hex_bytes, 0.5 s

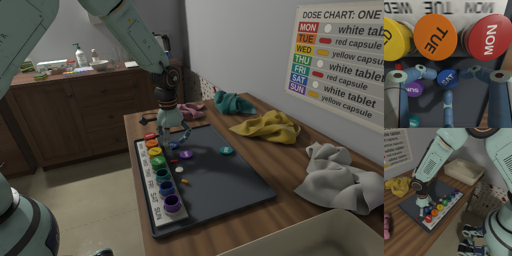R -95 425 658, 0 100 0, 19 0 98, 46, tips 0 -31 132, 27 15 133, -27 15 132. Camera 1220, -3 48 88, 100 6 0

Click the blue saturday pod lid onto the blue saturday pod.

7FE805817800800800BD48008357FD7BE7D98018357E7801
